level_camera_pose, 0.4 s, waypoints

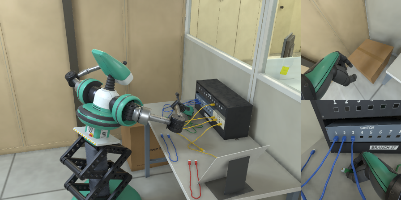R 295 1002 1976, 2 77 64, 100 -4 2, 1, tips 16 35 125, 16 57 126, 6 44 69, -9 40 61, -21 40 55. L -232 815 2200, 22 98 -2, -10 0 -100, 14, tips 15 -27 124, 15 -68 126, 6 -43 74, -10 -40 66, -21 -39 59. Base. Camera 1776, 0 41 91, 100 0 0
R574750744502577564600496502001t500500500i500500500m500500500r500500500l500500500 L442704800522598498490500400014t500500500i500500500m500500500r500500500l500500500 B500500500

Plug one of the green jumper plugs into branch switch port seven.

R574750740505578563600496498000t502525490i505474488m500500495r500501496l500501497
